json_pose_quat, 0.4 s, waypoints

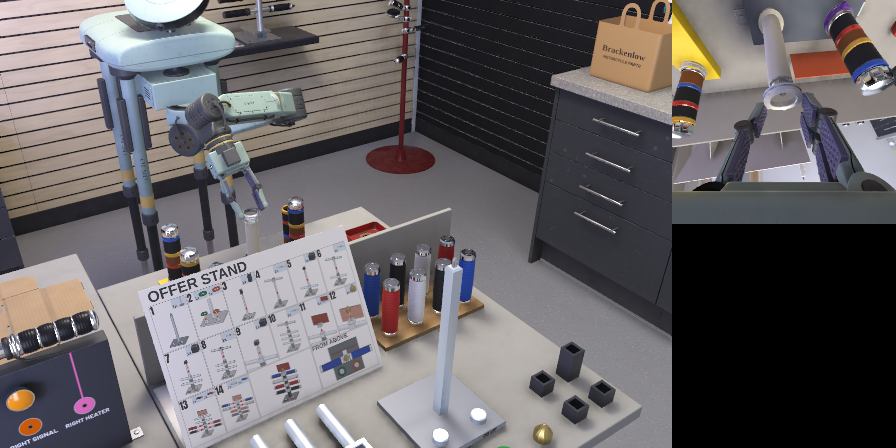R 818 -81 206, 62 12 -78, 0 99 14, 44. Base. Camera 2045 -603 918, -74 45 -50, 53 85 -1
{"arm": {"position": [0.818, -0.081, 0.206], "rotation": [0.326, 0.021, 0.943, 0.069], "gripper": 0.044}, "base": [0.000, 0.000, 0.000]}

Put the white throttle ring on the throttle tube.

{"arm": {"position": [0.818, -0.081, 0.122], "rotation": [0.326, 0.021, 0.943, 0.068], "gripper": 0.041}}
